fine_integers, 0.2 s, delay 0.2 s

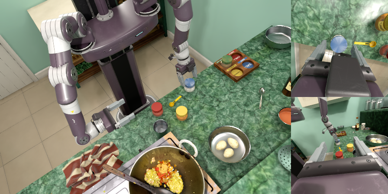R 400 -186 237, 4 100 -1, 100 -4 0, 86. L 350 211 79, 26 2 -96, 8 -100 0, 82. Base. Camera 974 -307 1050, -56 22 -80, 55 82 -16
39985,-18629,23719,-12406,-11968,-12311,8579,34986,21134,7914,-31058,-1213,-4163,8216,0,0,0

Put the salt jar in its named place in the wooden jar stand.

40028,-18601,23713,-12408,-11972,-12305,8579,35109,21295,5825,-31053,-1208,-4183,8216,-8,-8,1
